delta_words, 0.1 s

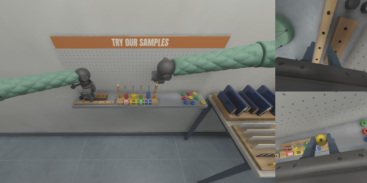R 137 470 589, 0 82 58, 100 0 0, 31. L -332 611 557, 0 100 0, 0 0 100, 34. Base. Head 0 44. Camera 671, 0 70 72, 100 0 0

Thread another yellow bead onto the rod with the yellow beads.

R left 58 down 3 away 2 tipaway 0 close 8 L down 1 away 1 tipaway 0 E501500
